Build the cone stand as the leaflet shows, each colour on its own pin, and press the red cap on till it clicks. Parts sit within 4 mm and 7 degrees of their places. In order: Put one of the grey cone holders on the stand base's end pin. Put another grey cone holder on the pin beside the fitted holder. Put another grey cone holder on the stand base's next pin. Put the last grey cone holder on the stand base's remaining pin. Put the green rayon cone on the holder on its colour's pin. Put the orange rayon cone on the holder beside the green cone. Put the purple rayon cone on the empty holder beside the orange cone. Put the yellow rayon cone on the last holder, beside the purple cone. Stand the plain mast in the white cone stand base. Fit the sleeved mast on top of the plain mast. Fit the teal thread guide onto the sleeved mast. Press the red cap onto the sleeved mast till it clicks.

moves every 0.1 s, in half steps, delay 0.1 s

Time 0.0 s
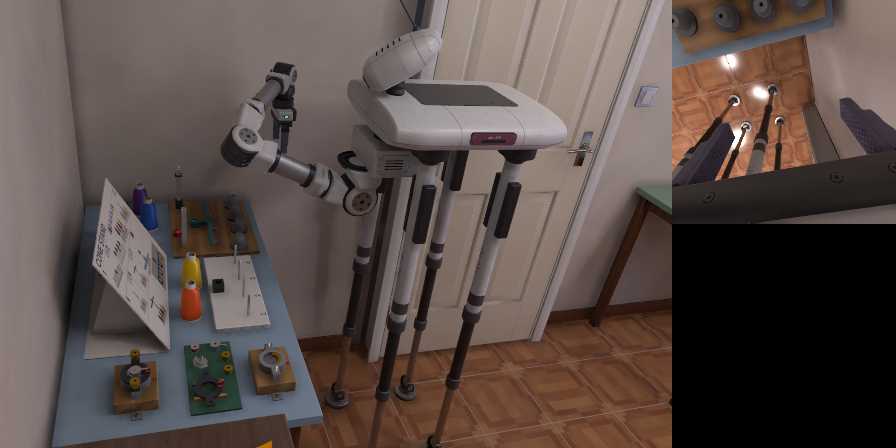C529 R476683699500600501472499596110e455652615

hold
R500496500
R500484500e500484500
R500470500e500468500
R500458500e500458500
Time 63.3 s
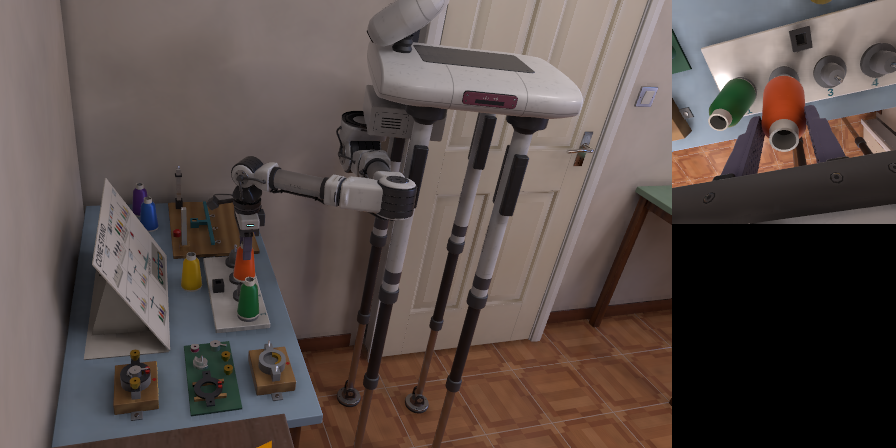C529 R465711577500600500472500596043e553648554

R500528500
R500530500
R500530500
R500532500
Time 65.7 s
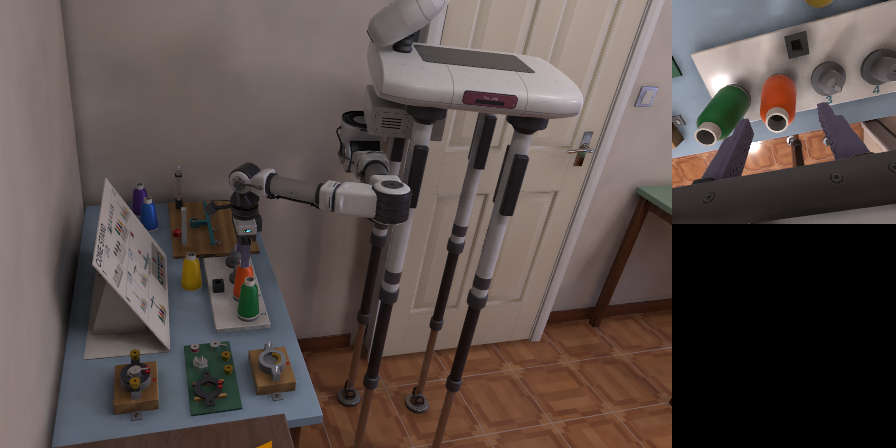C529 R462713580499600500472500596068e550651553

R434454567
R426478577
R425492580
R423500581500500500500
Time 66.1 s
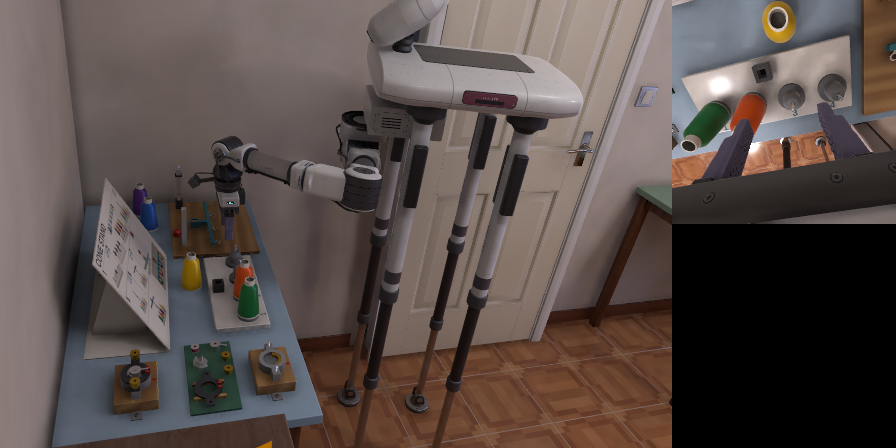C529 R448705595500600500472500596068e532645553

R423500581
R423500581
R423500581
R423500581
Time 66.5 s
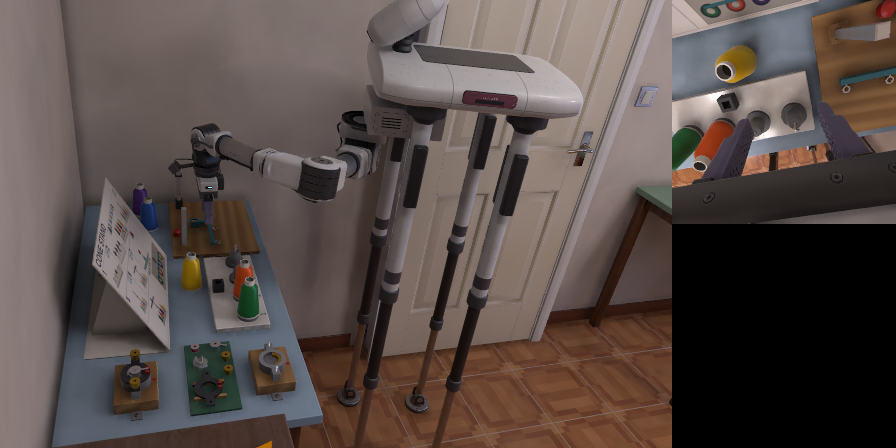C529 R431705612500600500472500596068e508643558

R423500581
R423502581
R425500580
R426500582
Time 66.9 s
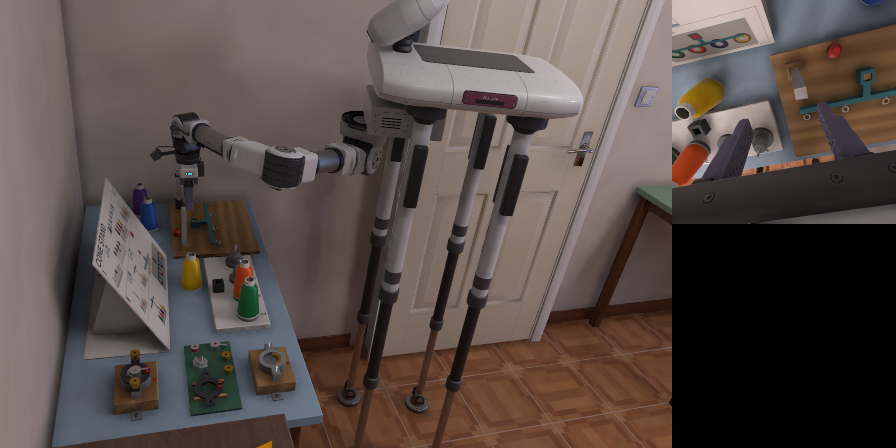C529 R415705630500600500472500596068e486643569

R424500583
R423500581
R423500581
R423500581
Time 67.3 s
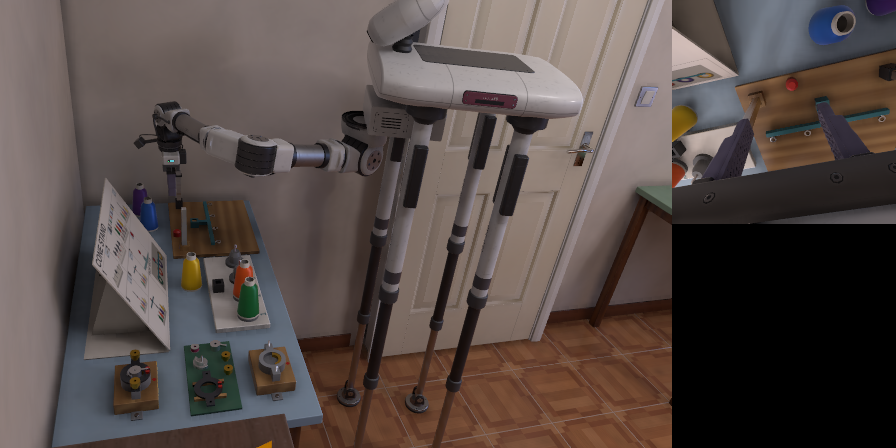C529 R398705648500600500472500596068e468644585

R423502581
R423502581
R423502581
R422502579
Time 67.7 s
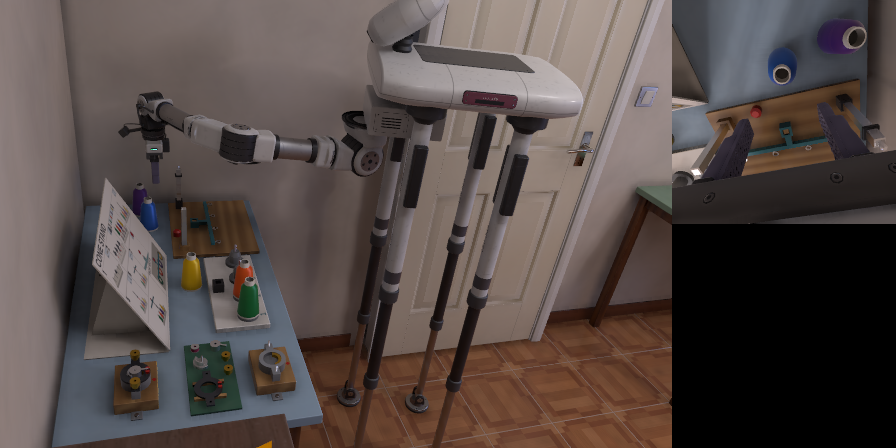C529 R380705668500600500472500596068e452647613

R423506576
R433532568
R446558554
R466562532
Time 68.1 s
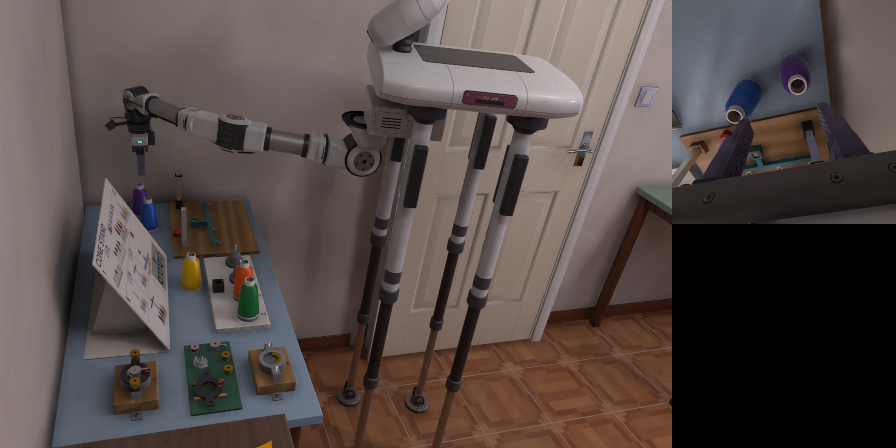C529 R367709682500600500472500596068e447651636

R485552511
R496530497
R498510496500500500500
hold
